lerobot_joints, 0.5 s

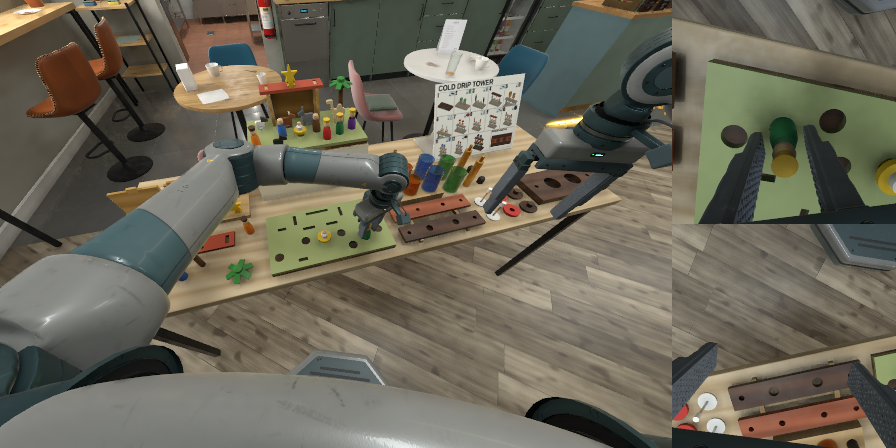R joints 92 65 -74 123 100 -104 59, 479 -353 280, 0 0 -100, 0 100 0, 128. L joints 76 8 -91 98 -111 94 -48, 549 -48 59, 11 10 -99, -67 74 0, 39. Torso joints 661. Base. Camera 130 6 638, 60 7 -80, 11 -99 0
{"right_j1.pos": 91.5, "right_j2.pos": 64.7, "right_j3.pos": -73.7, "right_j4.pos": 122.5, "right_j5.pos": 100.2, "right_j6.pos": -104.5, "right_j7.pos": 59.2, "right_grip.pos": 100, "left_j1.pos": 75.9, "left_j2.pos": 7.9, "left_j3.pos": -91.1, "left_j4.pos": 97.6, "left_j5.pos": -110.7, "left_j6.pos": 94.3, "left_j7.pos": -48.0, "left_grip.pos": 30, "t1.pos": 661.5, "forward.pos": 0.0, "left.pos": 0.0, "turn_left.pos": 0.0}

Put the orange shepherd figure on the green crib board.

{"right_j1.pos": 91.6, "right_j2.pos": 64.6, "right_j3.pos": -73.7, "right_j4.pos": 122.5, "right_j5.pos": 100.2, "right_j6.pos": -104.5, "right_j7.pos": 59.3, "right_grip.pos": 100, "left_j1.pos": 82.0, "left_j2.pos": 17.0, "left_j3.pos": -85.6, "left_j4.pos": 107.2, "left_j5.pos": -102.4, "left_j6.pos": 98.9, "left_j7.pos": -49.0, "left_grip.pos": 30, "t1.pos": 661.4, "forward.pos": 0.0, "left.pos": 0.0, "turn_left.pos": 0.0}
